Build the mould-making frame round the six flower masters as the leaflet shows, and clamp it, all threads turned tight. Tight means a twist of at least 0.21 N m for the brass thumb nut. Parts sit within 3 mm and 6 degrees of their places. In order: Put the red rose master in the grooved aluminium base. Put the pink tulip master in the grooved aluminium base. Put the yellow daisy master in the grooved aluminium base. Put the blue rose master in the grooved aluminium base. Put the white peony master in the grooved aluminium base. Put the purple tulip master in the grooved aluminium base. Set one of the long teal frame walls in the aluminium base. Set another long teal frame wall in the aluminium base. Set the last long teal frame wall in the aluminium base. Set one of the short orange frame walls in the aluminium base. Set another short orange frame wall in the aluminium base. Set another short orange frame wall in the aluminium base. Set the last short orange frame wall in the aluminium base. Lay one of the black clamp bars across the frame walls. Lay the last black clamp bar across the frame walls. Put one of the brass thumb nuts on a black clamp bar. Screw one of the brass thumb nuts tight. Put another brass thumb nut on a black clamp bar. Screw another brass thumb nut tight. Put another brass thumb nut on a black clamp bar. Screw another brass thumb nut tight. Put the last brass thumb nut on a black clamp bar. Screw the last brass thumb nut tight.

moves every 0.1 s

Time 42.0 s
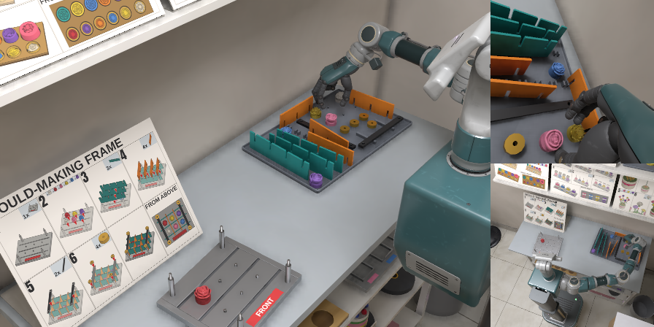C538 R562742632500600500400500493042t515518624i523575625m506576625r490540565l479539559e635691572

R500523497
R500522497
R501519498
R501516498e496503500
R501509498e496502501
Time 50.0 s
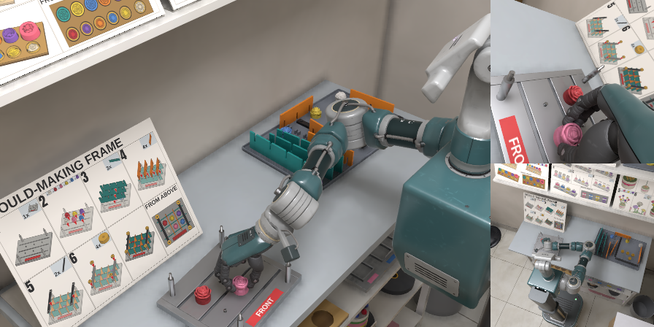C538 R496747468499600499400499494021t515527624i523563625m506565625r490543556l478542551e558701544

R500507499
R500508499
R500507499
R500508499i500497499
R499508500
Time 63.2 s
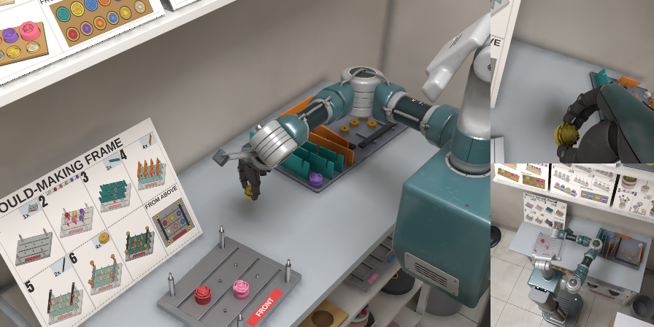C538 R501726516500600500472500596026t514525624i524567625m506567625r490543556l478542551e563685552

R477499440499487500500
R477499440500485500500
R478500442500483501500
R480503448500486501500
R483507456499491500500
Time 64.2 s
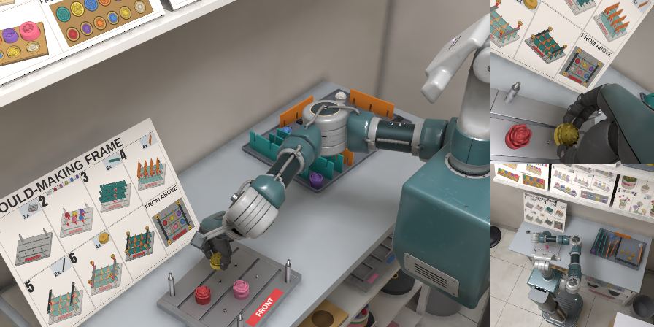C538 R484737475501600500444500583026t515526624i524567625m506567625r490543556l478542551e542685524

R501520502e501505501
R502521500e503533502
R501519501e503525501
R501511500
hold
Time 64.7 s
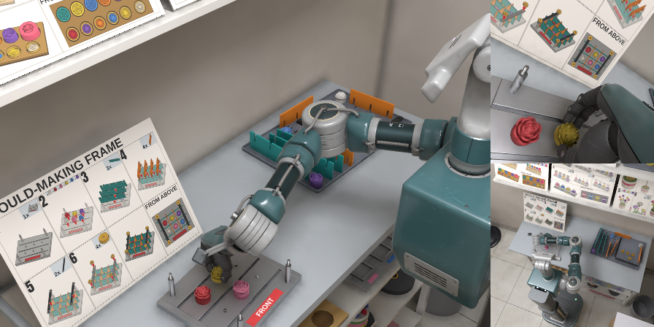C538 R485747475500600500445500584026t515526624i524567625m506567625r490543556l478542551e542690524

hold
hold
hold
R501500501
hold
hold
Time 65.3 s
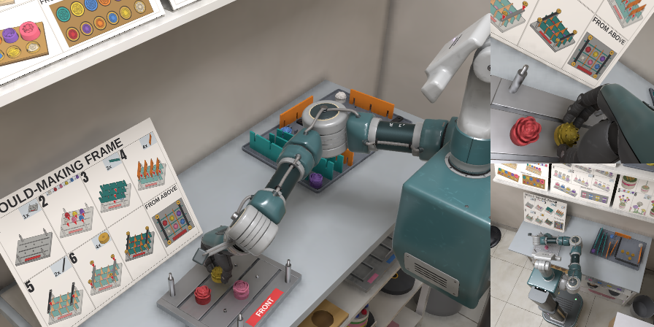C538 R485747476500600500445500584026t515526624i524567625m506567625r490543556l478542551e542690524

hold
R502504500
R503508500e503512502
R503510500e504517502
R502509500e503515500
Re502509500
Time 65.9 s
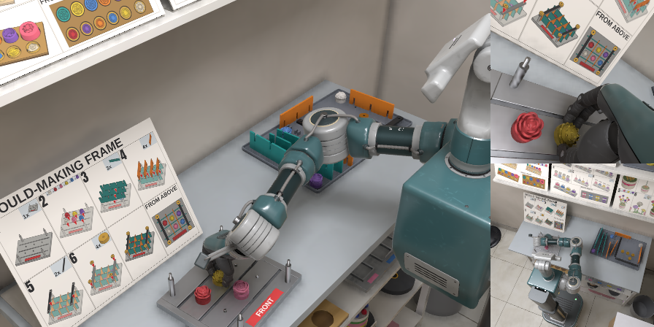C538 R485750476500600500445500584026t515526624i524567625m506567625r490543556l478542551e543695524

hold
hold
Rt500508498i499496499m500495498
Rt500503500i500499500m500498500
Rt500499500i500501500m500501500
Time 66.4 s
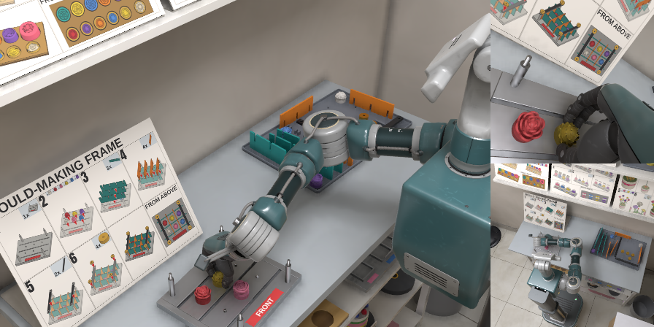C538 R485751476500600500445500584027t516525624i524568625m506568625r490543556l478542551e544696524

Rt500499500i500501500m500501500
Rt500498500i500502500m500502500
Rt500498500i500502500m500503500
Rt500496500i500504500m500504500
R500500499m500504500r500500501l500500501
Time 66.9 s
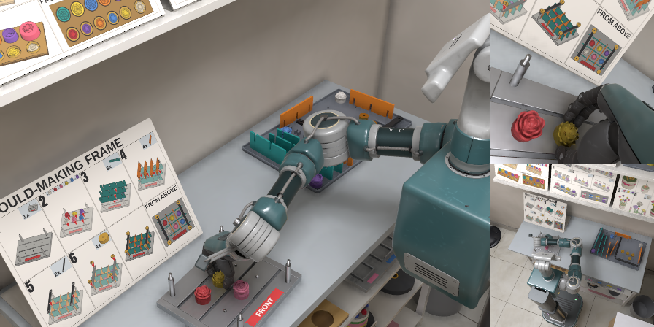C538 R485751476500600500445500584035t516522624i524572625m506572625r490543556l478542551e544696524

Rr500500503l500498504
Rt499499500r500499503l500499503
Rr500498506l501498505
Ri499501500l500500503
Rr500500504l500500503
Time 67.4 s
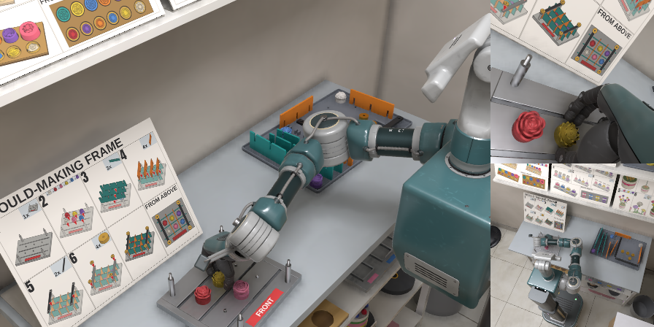C538 R485751476500600500445500584038t515520624i524573625m506574625r490540563l478540557e544696524

Rr500500502l500500502
Rr500500502
R501498500l501500501
R501490500r500500502l501500501
R501480500
R501473499l500499501
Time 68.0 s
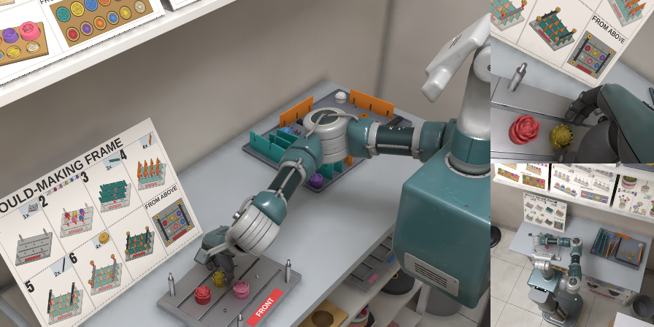C538 R485746476500600500445500584039t515520624i523574625m506574625r490541566l479540559e543695525

R501471499e498483502
R501470499e497476501
R501469501t500498500i500501500m500501500e498469503
R503470509e502462510
R507473520i500501500m500501500e509465519
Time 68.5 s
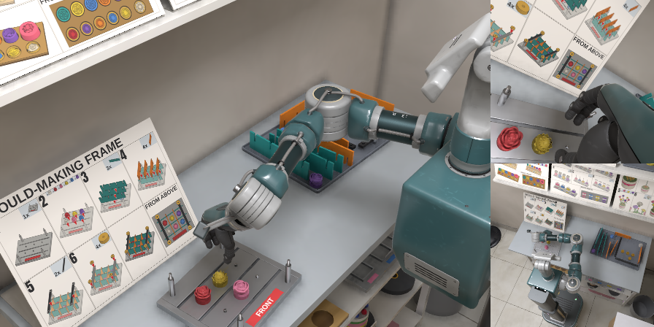C538 R486730478500600500445500583041t515518624i523575625m506575625r490541566l478539560e543681526

R511480532501497500500
R513488541501494499500
R516495550502491498500e532500545
R517498556502490498500
R519500559502490498500
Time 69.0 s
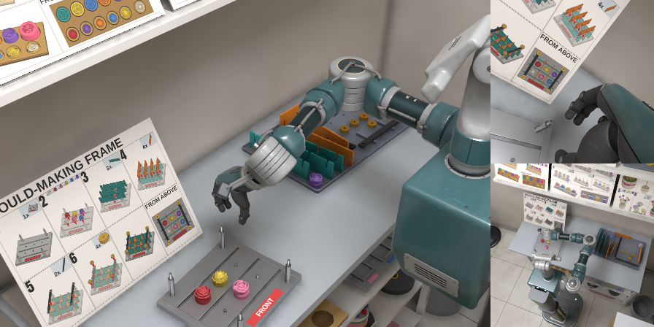C538 R493726503502600503435499576042t515518624i523575625m506575625r490541566l478539560e556676546

R519500559502491499500
R519502558502491498500
R518502558502491498500e552497534
R517501558502491499500
R518501558502492499500
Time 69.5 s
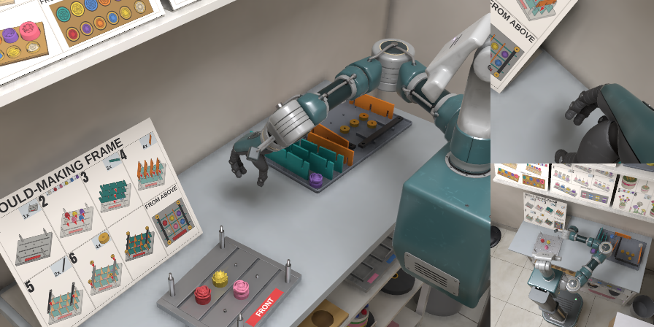C538 R503727534503600506423498564042t515518624i523575625m506575625r490541566l478539560e583675566

R518502558502492498500
R518501558502492498500e551502516
R518500558502491499500e550500512
R518501558502491499500e545500508
R518501558502491499500e541501505
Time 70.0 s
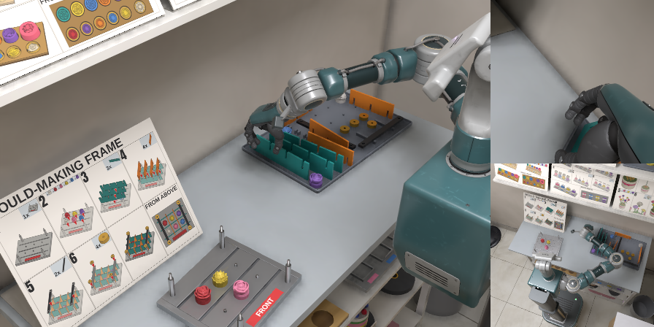C538 R512728564505599510414499551042t515518624i523575625m506575625r490541566l478539560e608676573

R518501558502492499500
R518501558502492499500
R518501558502491499500
R518502557503490498500
R518502556503489498500
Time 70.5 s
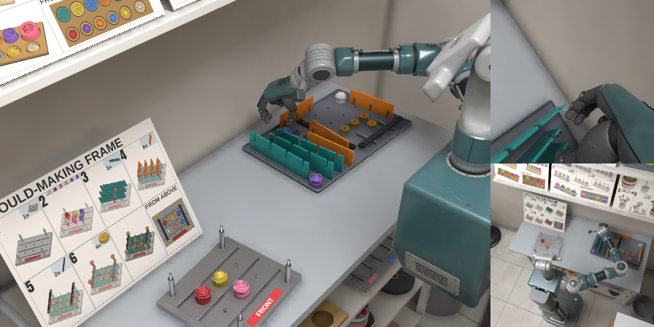C538 R522729595505599514407500536042t515518624i523575625m506575625r490541566l478539560e623678574

R516505551502490499500
R515508545502492499500e506503500
R512517535e501505500
R508523526e498507500
R504527513
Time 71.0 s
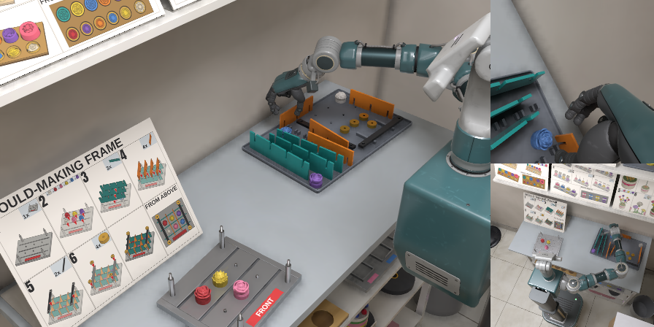C538 R528737615505599516404500528042t515518624i523575625m506575625r490541566l478539560e626680574

R501521503
R501512498
hold
R500499498
hold
hold
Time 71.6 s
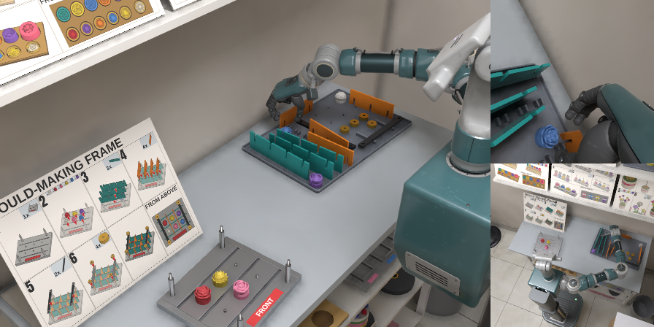C538 R528741615505598517404500528042t515518624i523575625m506575625r490541566l478539560e625682574

hold
R500499498
R499499497
hold
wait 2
R501507498
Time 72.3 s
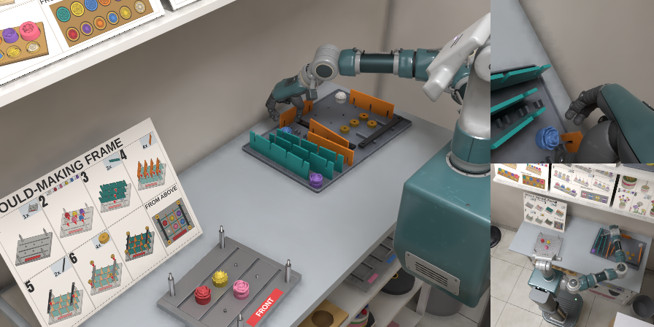C538 R528742615505599517404500528042t515518624i523575625m506575625r490541566l478539560e625682574

R501515498
R500521498
R500520499
R500518498
R501515498
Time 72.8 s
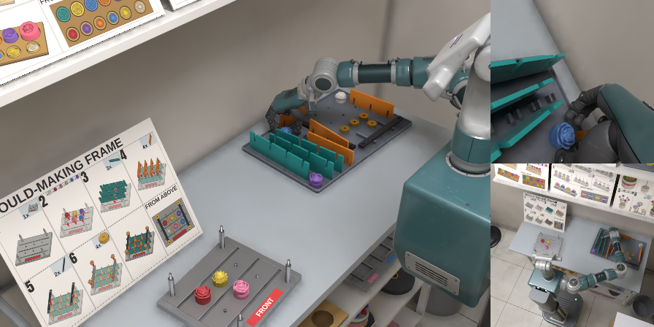C538 R528751615505599516404500528042t515518624i523575625m506575625r490541566l478539560e624686573

R500508498
hold
R500499499
Rt500503500i500498500m500497500
Rt500505500i500495500m500495500
Rt500505500m500495500
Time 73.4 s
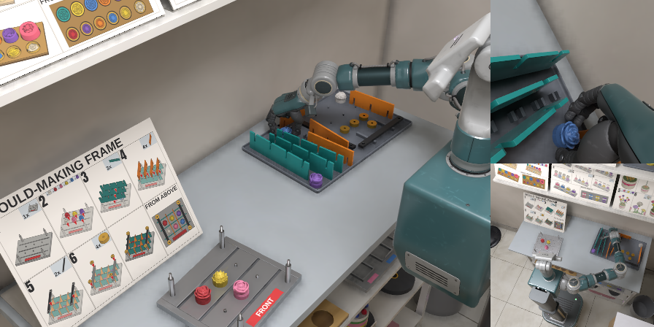C538 R528753615505599516404500528035t515522624i523572625m506571626r490541566l478539560e624687573

Rt500505500i500496500m500495500
Rt500504500i500496500m500495500
Rt500504500i500496500m500495500
Rt500499500i500496500m500499500
Ri500495500
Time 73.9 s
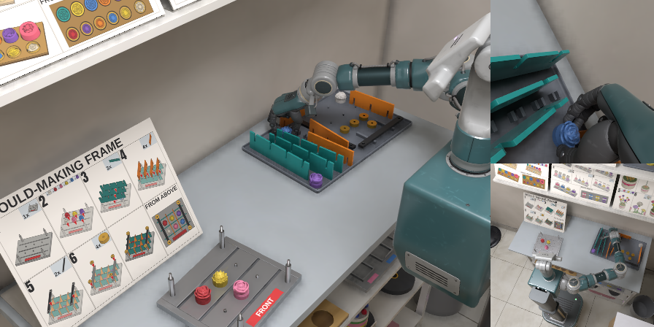C538 R528753615505599516404500528027t515524625i524566625m506567626r490541566l478539560e624687573

Rt500504499i500499500m500498499
Rt501510498i500499499m500495498r500500498l501501498
Ri500500499r500500497
Ri500498499r500500497l501500497
R500498498i499496499m500496499r500500497l500500497
